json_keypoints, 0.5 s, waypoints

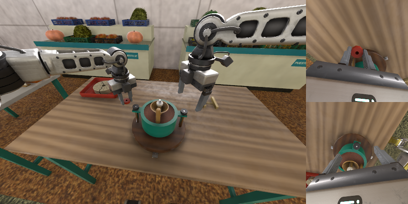R 427 -111 199, 1 0 -100, -90 -43 -1, 99. L 504 161 108, 0 0 -100, 66 -75 0, 34. Base. Head 3 41. Camera 124 5 439, 75 5 -66, 6 -100 0
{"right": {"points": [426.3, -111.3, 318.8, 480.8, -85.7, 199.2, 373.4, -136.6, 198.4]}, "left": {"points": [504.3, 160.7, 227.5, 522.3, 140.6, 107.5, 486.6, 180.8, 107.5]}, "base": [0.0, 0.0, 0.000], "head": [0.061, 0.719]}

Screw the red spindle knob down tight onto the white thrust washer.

{"right": {"points": [419.4, -219.8, 317.6, 478.6, -191.9, 197.8, 361.0, -247.5, 197.4]}, "left": {"points": [475.2, 90.0, 280.6, 484.2, 85.8, 160.6, 466.4, 94.9, 160.6]}, "base": [0.0, 0.1, 0.000]}
